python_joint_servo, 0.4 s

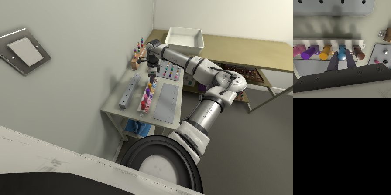R joints 36 98 -88 98 -81 91 -41, 745 124 77, -1 0 -100, 97 23 -1, 23. Torso joints 540. Camera 242 20 544, 59 16 -79, 27 -96 0
arm.servo_j([0.626, 1.712, -1.539, 1.716, -1.420, 1.581, -0.714])
arm.gripper.move(0.023)
torso.move(0.540)

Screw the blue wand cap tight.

arm.servo_j([0.631, 1.742, -1.567, 1.721, -1.396, 1.543, 0.217])
arm.gripper.move(0.017)
